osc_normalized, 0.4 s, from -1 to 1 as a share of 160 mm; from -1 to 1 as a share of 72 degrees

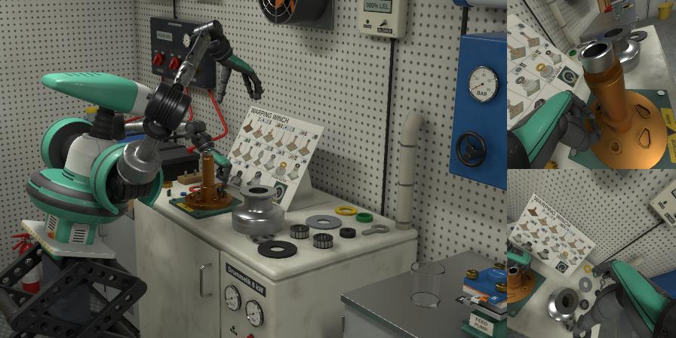R 455 -201 1210, 0 0 -100, 100 0 0, 96, tips 15 -12 123, 21 106 124, 4 106 125, -13 107 122, -28 104 102. L 519 18 858, -21 -14 -97, -58 81 1, 11, tips 17 -27 124, 16 -62 125, 7 -45 62, -10 -43 56, -22 -41 51. Base. Camera -666 -1873 1595, 55 78 -29, 82 -58 0

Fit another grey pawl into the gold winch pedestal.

[0.000, 0.000, 0.000, 0.000, 0.000, 0.000, -1.00, 0.000, 0.000, 0.000, 0.000, 0.000, 0.000, 0.000, 0.000, 0.000, 0.000, 0.000, 0.000, 0.000, 0.000, 0.000, 0.000, 0.000, 0.000, 0.000, 0.000, 0.000, 0.61, -0.001, 0.067, 0.007, -0.002, -0.063, 0.008, 0.000, 0.000, 0.000, 0.000, 0.000, 0.000, 0.000, 0.000, 0.000, 0.000, 0.000, 0.000]
